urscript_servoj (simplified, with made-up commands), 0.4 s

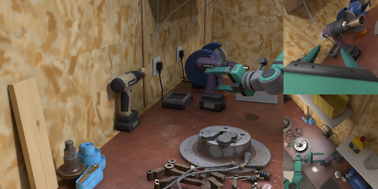R joints 123 105 -125 138 -6 -89 -4, 216 -596 1054, 18 -97 -17, -64 2 -77, 88. Camera 960 485 1375, -35 -89 -28, -93 37 -3
servoj([2.1416, 1.8275, -2.1869, 2.4008, -0.1068, -1.5472, -0.0769])
rq_move(79)

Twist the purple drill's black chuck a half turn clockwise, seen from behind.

servoj([2.5434, 1.8911, -2.2572, 2.4625, -0.6684, -1.1116, 0.2359])
